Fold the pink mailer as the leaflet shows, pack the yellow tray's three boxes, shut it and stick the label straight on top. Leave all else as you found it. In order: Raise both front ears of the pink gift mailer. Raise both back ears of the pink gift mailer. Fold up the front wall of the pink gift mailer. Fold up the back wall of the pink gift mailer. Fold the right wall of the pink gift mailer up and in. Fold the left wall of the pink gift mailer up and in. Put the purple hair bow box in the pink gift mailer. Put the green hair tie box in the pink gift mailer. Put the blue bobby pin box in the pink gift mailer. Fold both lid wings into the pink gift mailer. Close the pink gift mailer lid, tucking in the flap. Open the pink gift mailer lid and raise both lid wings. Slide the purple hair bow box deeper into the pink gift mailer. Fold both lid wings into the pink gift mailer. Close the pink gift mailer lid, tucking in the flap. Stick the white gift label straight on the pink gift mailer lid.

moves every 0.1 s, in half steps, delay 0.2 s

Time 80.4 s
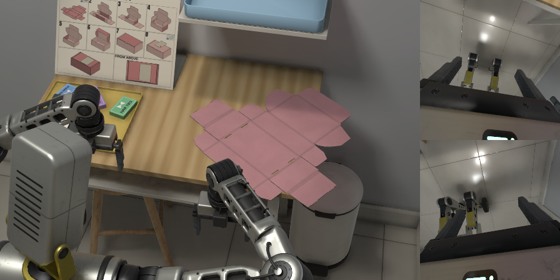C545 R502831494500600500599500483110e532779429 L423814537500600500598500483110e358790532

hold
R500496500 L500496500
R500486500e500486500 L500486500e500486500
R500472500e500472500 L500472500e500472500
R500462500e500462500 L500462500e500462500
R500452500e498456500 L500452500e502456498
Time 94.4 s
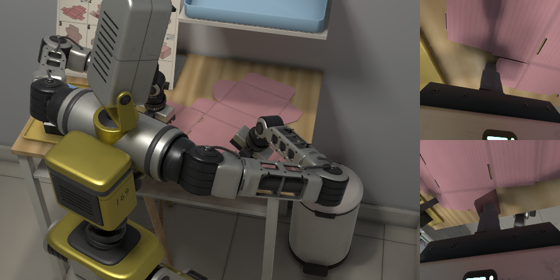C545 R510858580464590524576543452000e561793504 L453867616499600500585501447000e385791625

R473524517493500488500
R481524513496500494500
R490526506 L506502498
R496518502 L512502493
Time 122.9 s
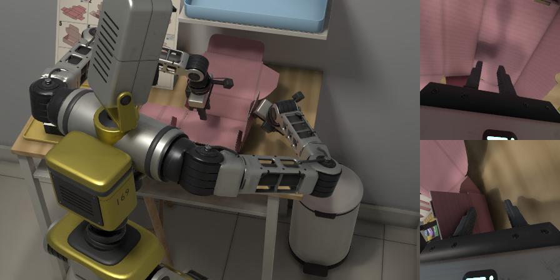C545 R535850615484578561582545465055e559796511 L490853628509598519474521406031e415785625

R500522500484500465500e488494543
R502528498485500467495
R504534498485500467500
R506538498487502471493
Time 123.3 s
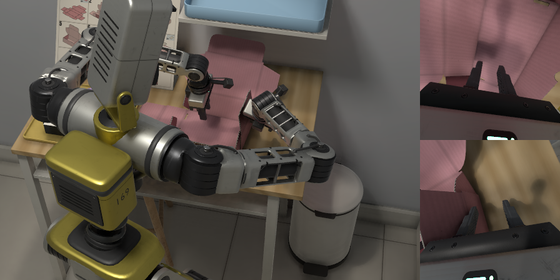C545 R534855615508586551591515461046e556794522 L490853628509598519474521406031e415785625

R506540498493502484500
R510534496498500494500
R516516491
R518500491
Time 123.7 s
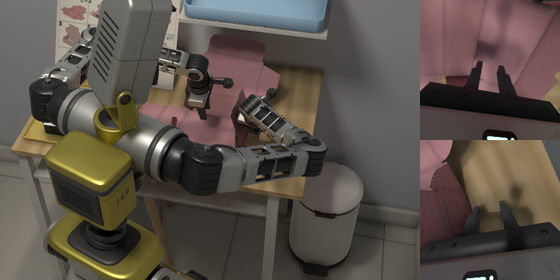C545 R535862615520587546592500460039e553796526 L490853628509598519474521406031e415784625

hold
hold
R500500502500500500461
hold
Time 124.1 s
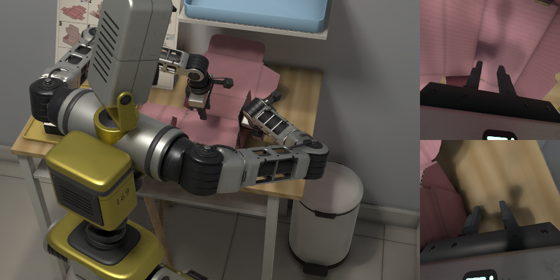C545 R537862614520587546592500460039e554796524 L490853628509598519474521406031e415784625

R500500500
hold
hold
hold
